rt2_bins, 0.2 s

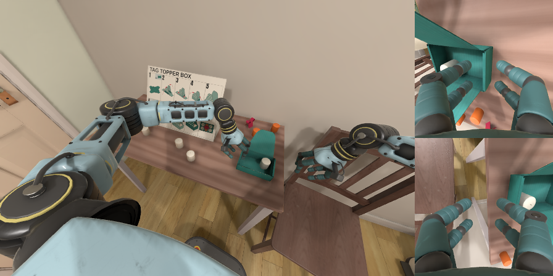R 527 -172 91, -2 26 -97, -7 96 26, 36, tips 19 -26 131, 19 26 131, -19 26 131, -19 -26 131. L 493 81 79, 3 -39 -92, -5 92 -39, 35, tips 19 26 131, 19 -26 131, -19 -26 131, -19 26 131. Base. Head 27 48. Camera 124 36 566, 59 31 -75, 46 -89 0

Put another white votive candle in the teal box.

0 128 128 128 128 128 128 174 128 128 128 128 128 128 128 128 128 128 128 128 114 164 128 128 128 128 174 128 128 128 128 128 128 128 128 128 128 128 128 128 128 128 128 128
